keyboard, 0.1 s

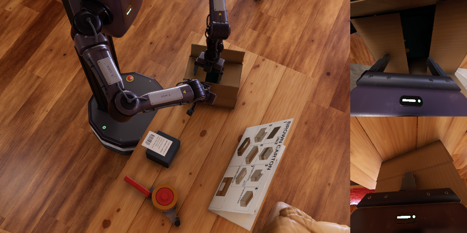R 143 1497 800, 24 87 44, -88 0 48, 0. L 151 1510 901, -8 98 -17, 92 1 -39, 103. Base. Camera 1624, 0 91 42, 100 0 0

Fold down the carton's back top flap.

L> d3 q1 z2
